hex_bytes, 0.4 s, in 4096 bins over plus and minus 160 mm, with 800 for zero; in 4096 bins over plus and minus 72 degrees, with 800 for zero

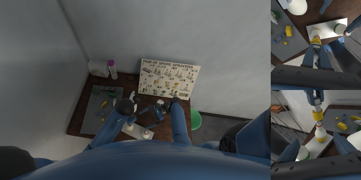R 56 821 222, -83 43 -34, -38 1 93, 94. L -43 756 202, 0 100 0, 68 0 -74, 17. Base. Camera 990, 0 88 47, 100 0 0

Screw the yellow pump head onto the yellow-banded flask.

7F48058118017F87C000F7EA81282980C831800FFF800800800
